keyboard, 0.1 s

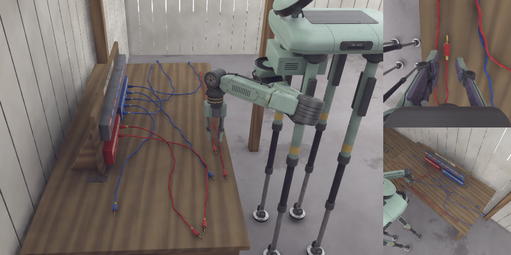R 105 875 1247, 2 99 -17, -99 0 -10, 30. Base. Camera 938, 1 56 83, 100 -1 0

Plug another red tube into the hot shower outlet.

> f8 x13
